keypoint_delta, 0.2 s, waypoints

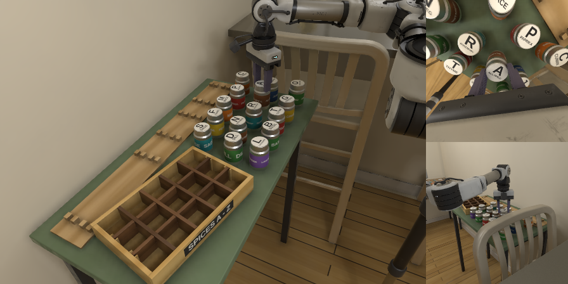R 119 472 865, 1 100 1, -45 0 89, 43. Base. Camera 585, -4 62 78, 100 7 0

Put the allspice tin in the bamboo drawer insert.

R491449489496500507504501491 B500500500
